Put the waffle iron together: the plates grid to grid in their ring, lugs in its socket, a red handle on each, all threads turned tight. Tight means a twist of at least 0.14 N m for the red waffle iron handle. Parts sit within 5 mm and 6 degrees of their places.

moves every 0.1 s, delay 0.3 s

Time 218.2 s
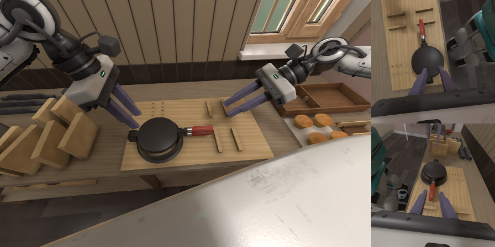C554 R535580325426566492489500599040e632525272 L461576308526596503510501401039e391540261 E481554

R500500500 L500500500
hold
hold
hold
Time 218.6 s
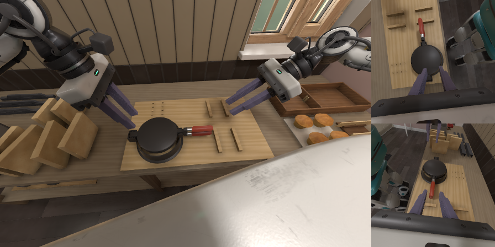C554 R537578325430571493490500599040e632525272 L458574307526597503510500400039e389537259 E481554

hold
hold
hold
hold
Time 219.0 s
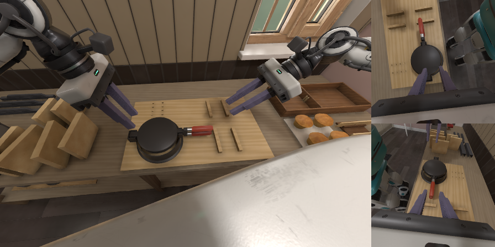C554 R537578325430571493490500599040e632525272 L458574307526597503510500400039e389537259 E481554

hold
hold
hold
hold
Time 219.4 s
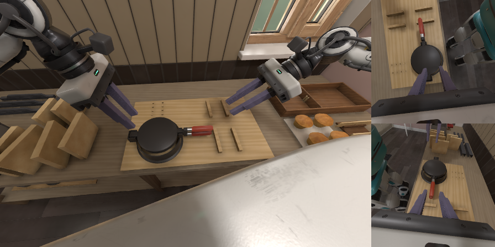C554 R537578325430571493490500599040e632525272 L458574307526597503510500400039e389537259 E481554

done
